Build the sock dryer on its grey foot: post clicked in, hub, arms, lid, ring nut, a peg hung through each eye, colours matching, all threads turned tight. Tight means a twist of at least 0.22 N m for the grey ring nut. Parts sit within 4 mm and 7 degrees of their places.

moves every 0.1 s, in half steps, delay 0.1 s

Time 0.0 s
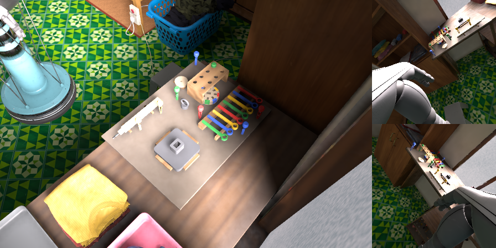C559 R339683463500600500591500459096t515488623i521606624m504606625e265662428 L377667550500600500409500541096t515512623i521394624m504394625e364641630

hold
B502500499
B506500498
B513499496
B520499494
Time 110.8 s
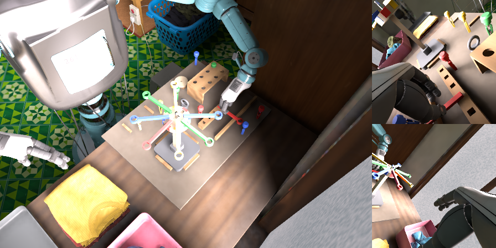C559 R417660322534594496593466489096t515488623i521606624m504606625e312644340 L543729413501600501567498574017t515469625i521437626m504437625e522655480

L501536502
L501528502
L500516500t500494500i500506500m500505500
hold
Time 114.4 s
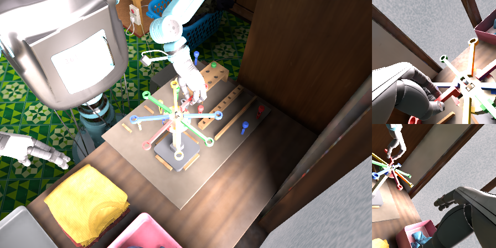C559 R417660322534594496593466489096t515488623i521606624m504606625e312644340 L506679384501600499424501565005t515463624i521444626m504443625e518620467

hold
L501502502500498500500
L501506502
L499510503
L498512501
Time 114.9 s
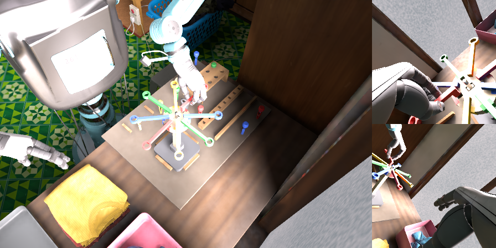C559 R417660322534594496593466489096t515488623i521606624m504606625e312644340 L506679384501600499424501565005t515463624i521444626m504443625e518620467

L500516500
L500518500497500499500e499500498
L500520500e499504496
L500518500500500500500
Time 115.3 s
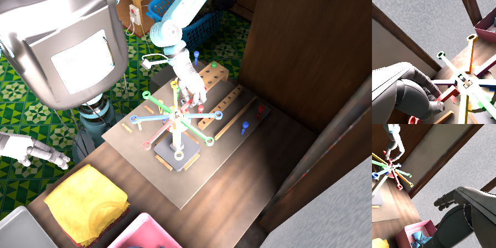C559 R417660322534594496593466489096t515488623i521606624m504606625e312644340 L505682384501600498424502565005t515463624i521444626m504443625e518621467

L500512500
hold
hold
hold
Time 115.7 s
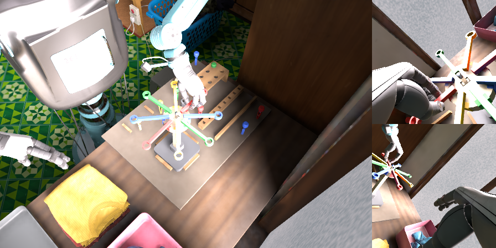C559 R417660322534594496593466489096t515488623i521606624m504606625e312644340 L505685384501600498424502565005t515463624i521444626m504443625e518622466

Lt501489497i499509497m500504499
Lt500496499i500503499m500501500
Lt500501500i500499500m500499500
hold
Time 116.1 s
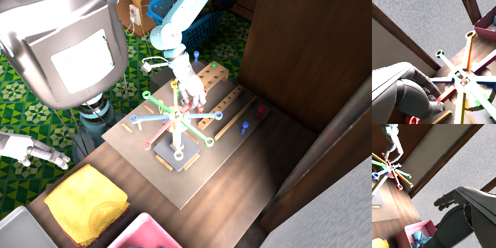C559 R417660322534594496593466489096t515488623i521606624m504606625e312644340 L505685384501600498424502565006t515464624i521444626m504443626e518622466

Lt500501500i500498500m500498500
Lt500502500i500498500m500497500
Lt500505500i500493500m500495500
Li500494500
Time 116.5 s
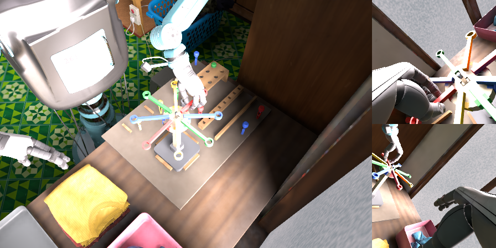C559 R417660322534594496593466489096t515488623i521606624m504606625e312644340 L505685384501600498424502565012t515466624i521441626m504439626e518622466

Li500496500
Li500499500
L500498500t501501500i500499500m500498500
L500488500t500507500i500494500m500493500
L501474502500502500500t500512500i500488500m500488500
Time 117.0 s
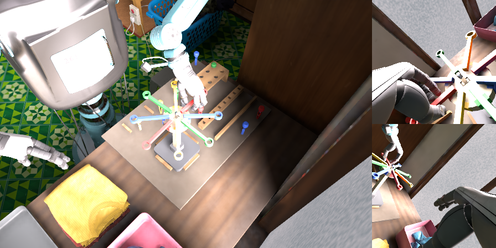C559 R417660322534594496593466489096t515488623i521606624m504606625e312644340 L505685384501600498424502565020t515470624i521435626m504436626e518622466

L501462516500510500500t500516500i500484500m500484500
L502458535500520500500t500518500i500483500m500483500
L504474567500536500500t500515500i500486500m500486500
L505496590500552500500
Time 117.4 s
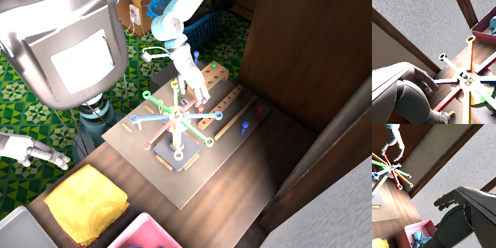C559 R417660322534594496593466489096t515488623i521606624m504606625e312644340 L506678388501600498429502570054t515487625i521418626m504418626e519620472

L506520607501566502500
L506536609503576501500
L502548604503580501500
L499554597503580501500
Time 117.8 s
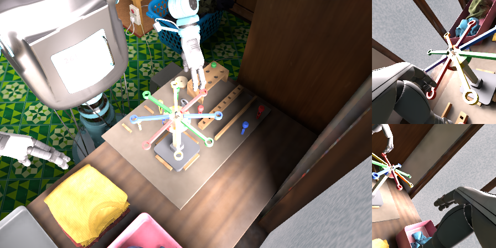C559 R417660322534594496593466489096t515488623i521606624m504606625e312644340 L506680409500600499467501594071t515496625i521410626m504410626e518630503

L498560595502578499500
L498568598502576499500
L492578597502564499500
L486586594500548500500
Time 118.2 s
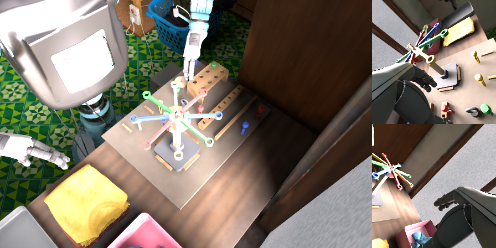C559 R417660322534594496593466489096t515488623i521606624m504606625e312644340 L506693429500600499523501597071t515496625i521410626m504410626e510641524

L478592587503530501500e452530554
L475596577e455530547
L474594558502504499500e468516531
L474590541e487498513
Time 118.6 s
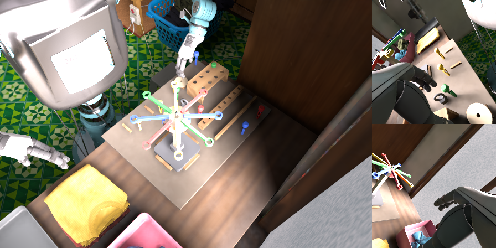C559 R417660322534594496593466489096t515488623i521606624m504606625e312644340 L501712448500600500545500589071t515496625i521410626m504410626e500648536

L482572524e505492497
L491550511e512494489
L497526502
hold
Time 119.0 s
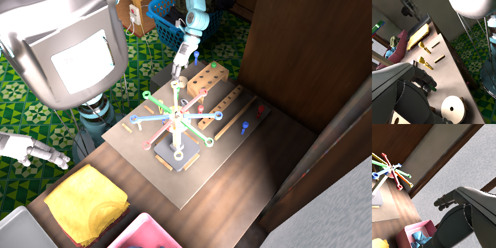C559 R417660322534594496593466489096t515488623i521606624m504606625e312644340 L497727454500600500545500589071t515496625i521410626m504410626e499647536

hold
L502502499
L502514499
L502528499
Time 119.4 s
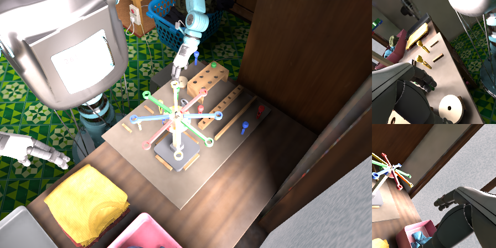C559 R417660322534594496593466489096t515488623i521606624m504606625e312644340 L497729454500600500545500589071t515496625i521410626m504410626e500647536

L502540499498502501500
L502546499
L500538500500500500500
L498526501t500498500m500503500
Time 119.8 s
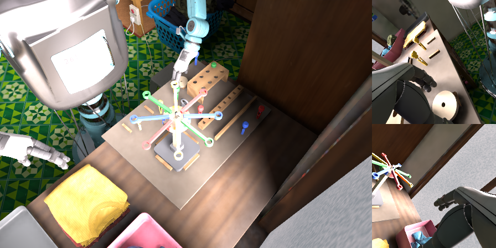C559 R417660322534594496593466489096t515488623i521606624m504606625e312644340 L498737453500600499546501589071t515496625i521410626m504410626e504648532

L500514500t500496500i500502500m500505500
Lt500496500
Lt500496500m500505500
Lt500496500i500502500m500505500
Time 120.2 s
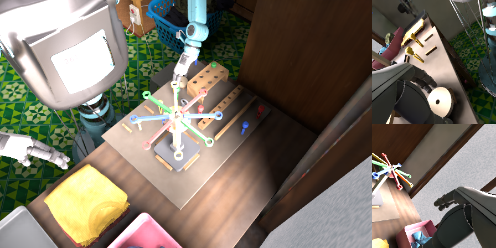C559 R417660322534594496593466489096t515488623i521606624m504606625e312644340 L498740454500600500546500589065t515493625i521411626m504414626e505648529

Lt500496500m500505500
Lt500496500m500506500
Lt500496500i500502500m500506500
Lt500496500m500506500
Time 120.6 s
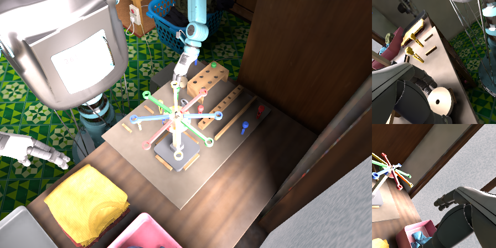C559 R417660322534594496593466489096t515488623i521606624m504606625e312644340 L498740454500600500546500589057t515489625i521413626m504421626e505648529

Lt500501500m500501500
Li500502499
Li500502499
Li500504500
Li500505500
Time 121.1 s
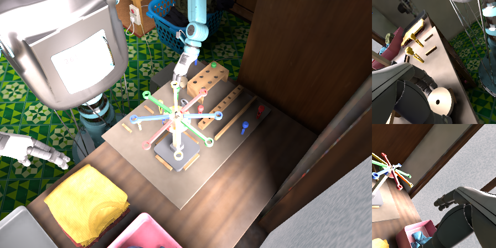C559 R417660322534594496593466489096t515488623i521606624m504606625e312644340 L498740454500600500546500589055t515489625i521417625m504423626e505648529

Li500505500
Li500505500
Li500505500
Lt500496500i500501500m500502499
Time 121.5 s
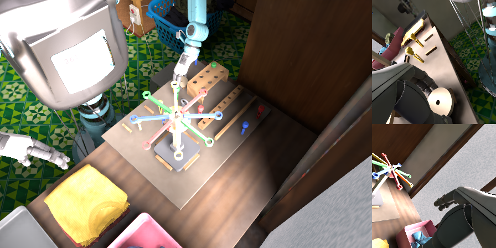C559 R417660322534594496593466489096t515488623i521606624m504606625e312644340 L498740454500600500546500589052t515490625i521422625m504423626e505648529

Lt501490500i500503500m500504499
Lt501485499i500506499m500505499
Li500508499
Lt501486498i499510498m501507498
L500498500
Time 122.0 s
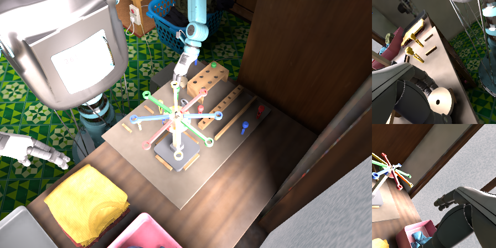C559 R417660322534594496593466489096t515488623i521606624m504606625e312644340 L498740454500600500546500589049t515487625i521422625m504424625e505648529

L500486500m500506499
L500468500i500508499
L503438498
L509412492
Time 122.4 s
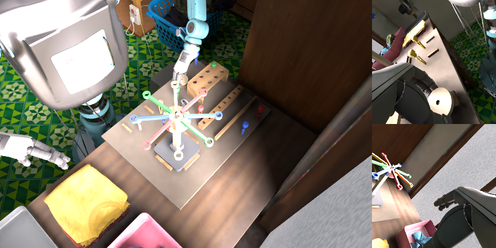C559 R417660322534594496593466489096t515488623i521606624m504606625e312644340 L498735454500600500546500589049t515488624i521423625m504425625e504648531

L522394478
L535390459
L542398433
L540410413
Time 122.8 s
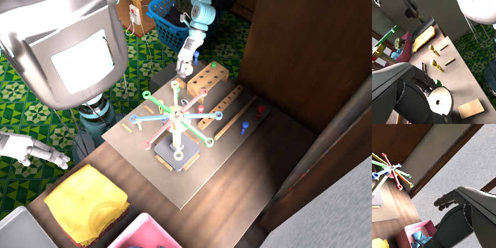C559 R417660322534594496593466489096t515488623i521606624m504606625e312644340 L503713447500600500546500589049t515488624i521423625m504425625e500646535

L530416401
L518416397
L504418394
L496422392
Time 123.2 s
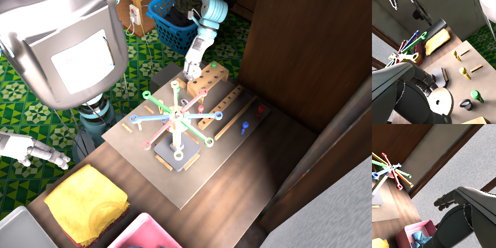C559 R417660322534594496593466489096t515488623i521606624m504606625e312644340 L509695427500600500546500589049t515488624i521423625m504425625e512642520

L486426389
L478430387498500501500
L469440386
L466448384
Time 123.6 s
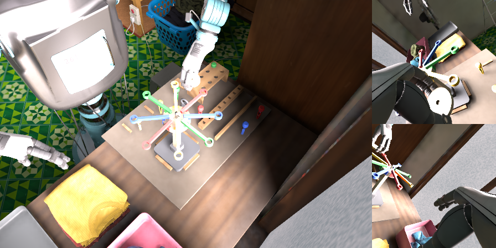C559 R417660322534594496593466489096t515488623i521606624m504606625e312644340 L506680403499600500546500589049t515488624i521423625m504425625e521635497

L461462384
L459476388
L465492408e485480409
L474504433e486490435
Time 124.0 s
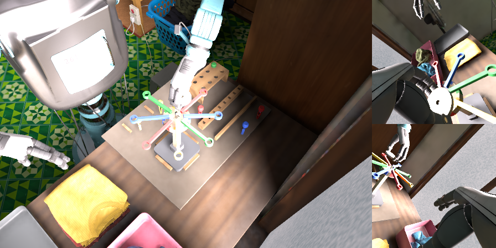C559 R417660322534594496593466489096t515488623i521606624m504606625e312644340 L497672379499600500546500589049t515488624i521423625m504425625e521630472

L486514464t500486499
L496520486
L502516499
hold
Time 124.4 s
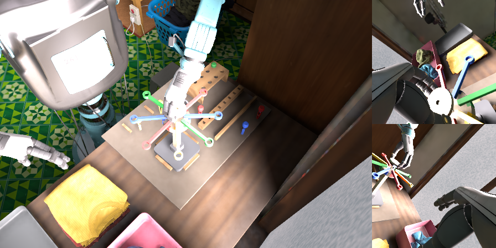C559 R417660322534594496593466489096t515488623i521606624m504606625e312644340 L495675372499600500546501589049t515488625i521423625m504425625e519629463

hold
hold
L497506499501500497500
L496510501
L496512501501500497500
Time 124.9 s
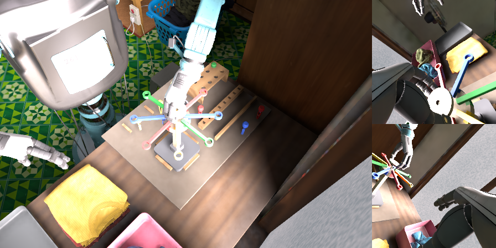C559 R417660322534594496593466489096t515488623i521606624m504606625e312644340 L495677372500600500546500589049t515488625i521423625m504425625e519630463

L500512500
L500514500
L500518500
L500518500
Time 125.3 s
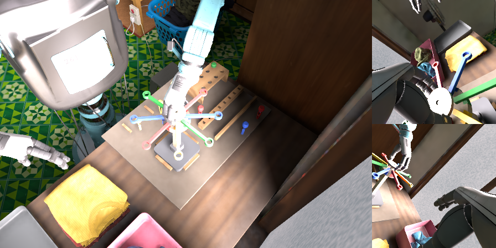C559 R417660322534594496593466489096t515488623i521606624m504606625e312644340 L494679372501600500546500589049t515488625i521423625m504425625e519631463

L500518500
hold
hold
hold
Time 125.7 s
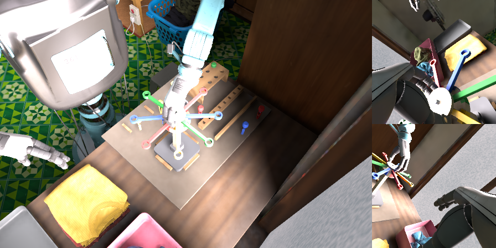C559 R417659322534594496593466489096t515488623i521606624m504606625e312644340 L494681372501600499546500589049t515488625i521423625m504425625e519632463

Lt500489499i500506499m500504499
Lt500496500i500502500m500501500
Lt500501500i500499500m500499500
Lt500501500i500498500m500498500
Lt500501500i500498500m500498500
Lt500502500i500497500m500497500
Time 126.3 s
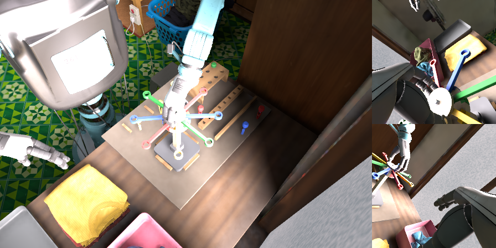C559 R417660322534594496593466489096t515488623i521606624m504606625e312644340 L494681372501600499546500589052t514490625i521422625m504424625e519632463

Lt500505500i500493500m500492500
Lt501508500i500489500m500487500
Lt501507500i500489500m501487500
L500506500t501505499i500492500m501494500
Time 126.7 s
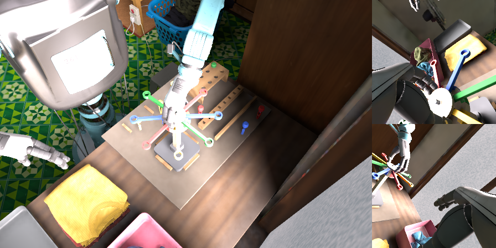C559 R417660322534594496593466489096t515488623i521606624m504606625e312644340 L494681372501600499546500589064t514495625i521416625m504416625e519632463

L500502500t500500499m500501500
L500488500t500498500
L504474502t500497500
L511458512t500497500i500503500
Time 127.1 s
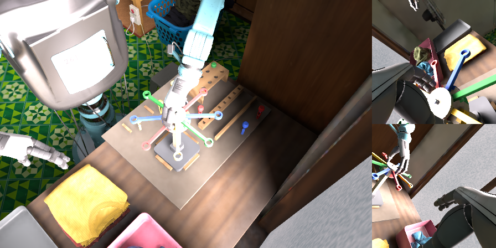C559 R417660322534594496593466489096t515488623i521606624m504606625e312644340 L494681372501600500546500589073t515497624i521408625m504411625e519632463

L523450528t500496500i500504500m500503500e502476525
L539466555t500492500i500509500m500508500e509484557
L553488583t500494500i500512500m500510500
L552506607t500495500i500506500m500505500
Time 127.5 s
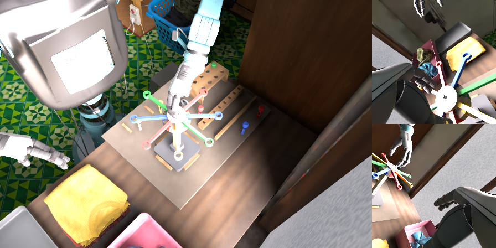C559 R417659322534594496593466489096t515488623i521606624m504606625e312644340 L499673378501600500546500589063t515492624i521413625m504415625e520628469

L544514617501502502500t500496500i500505500m500504500
L524522623503516501500t500496500
L506528624503530501500t500499500i500501500m500501500
L486544613500540500500t500495500i500504500m500502500e484526588
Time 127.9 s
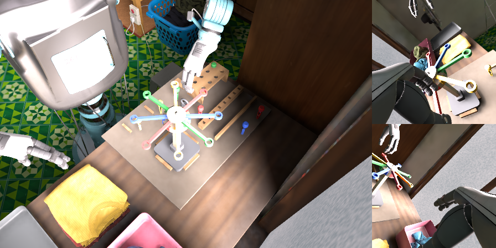C559 R417659322534594496593466489096t515488623i521606624m504606625e312644340 L508675402501600500550500587049t515486624i521421625m504422625e521634493

L471562594501546502500t499500500i500501500m500501500e484524563
L467588565501540502500t500495500i500503500m500502500e489528538
L471612539501530502500t500500501i500499500m500499500e496532512
L481626518e501534494
